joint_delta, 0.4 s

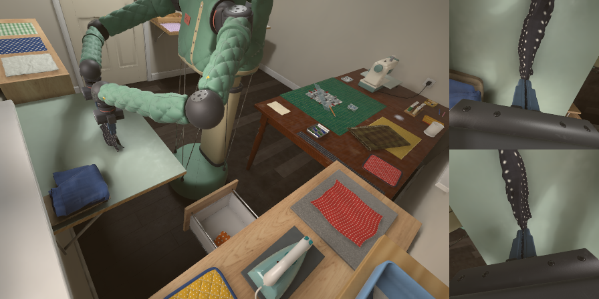R joints 56 35 -78 111 60 -92 -16, 648 -52 917, 0 0 -100, 100 -2 0, 2. L joints 76 44 -103 113 71 -74 -19, 655 148 918, 0 0 -100, -100 3 0, 2. Torso joints 835. Base. Camera 837 1038 1663, -53 -50 -69, -78 61 16

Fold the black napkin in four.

R518491500502467500500501 L511514508514459504519501 B500500500
